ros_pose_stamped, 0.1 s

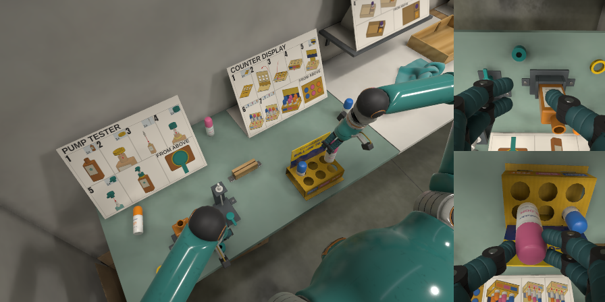R 412 -195 190, 21 1 -98, -5 100 0, 24, tips 0 -21 145, 12 20 146, -12 21 146. L 350 293 189, 20 0 -98, 4 100 1, 32, tips 0 25 146, 12 -24 146, -12 -25 147. Base. Camera 99 324 945, 52 -23 -82, -50 -86 -7
right_pose: {position: {x: 0.4118, y: -0.1952, z: 0.1899}, orientation: {x: -0.023, y: 0.994, z: 0.000, w: 0.107}}
right_gripper: {position: 0.0242}
right_thumb: {thumb_x: 0.0000, thumb_y: -0.0208, thumb_z: 0.1448}
right_index: {index_x: 0.0115, index_y: 0.0202, index_z: 0.1464}
right_middle: {middle_x: -0.0115, middle_y: 0.0208, middle_z: 0.1462}
left_pose: {position: {x: 0.3497, y: 0.2933, z: 0.1887}, orientation: {x: 0.019, y: 0.995, z: 0.001, w: 0.099}}
left_gripper: {position: 0.0324}
left_thumb: {thumb_x: 0.0000, thumb_y: 0.0250, thumb_z: 0.1457}
left_index: {index_x: 0.0115, index_y: -0.0242, index_z: 0.1464}
left_middle: {middle_x: -0.0115, middle_y: -0.0248, middle_z: 0.1471}
base: {forward: 0.0000, left: 0.0000, turn_left: 0.000}

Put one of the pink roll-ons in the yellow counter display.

right_pose: {position: {x: 0.4267, y: -0.1676, z: 0.1769}, orientation: {x: 0.003, y: 0.994, z: 0.000, w: 0.111}}
right_gripper: {position: 0.0096}
right_thumb: {thumb_x: 0.0000, thumb_y: -0.0059, thumb_z: 0.1396}
right_index: {index_x: 0.0115, index_y: 0.0089, index_z: 0.1426}
right_middle: {middle_x: -0.0115, middle_y: 0.0094, middle_z: 0.1424}
left_pose: {position: {x: 0.3497, y: 0.2931, z: 0.1884}, orientation: {x: 0.019, y: 0.995, z: 0.001, w: 0.098}}
left_gripper: {position: 0.0325}
left_thumb: {thumb_x: 0.0000, thumb_y: 0.0243, thumb_z: 0.1456}
left_index: {index_x: 0.0115, index_y: -0.0241, index_z: 0.1465}
left_middle: {middle_x: -0.0115, middle_y: -0.0245, middle_z: 0.1471}
base: {forward: -0.0001, left: 0.0001, turn_left: 0.000}
